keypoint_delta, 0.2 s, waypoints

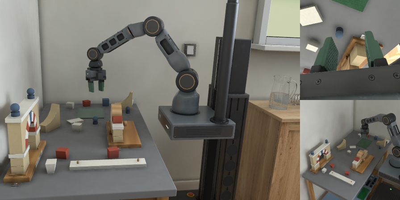R -273 346 1502, 3 100 -5, 75 1 66, 48. Base. Camera 510, 1 25 97, 100 -5 0

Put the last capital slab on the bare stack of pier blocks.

R417542598458492514401491553 B500500500
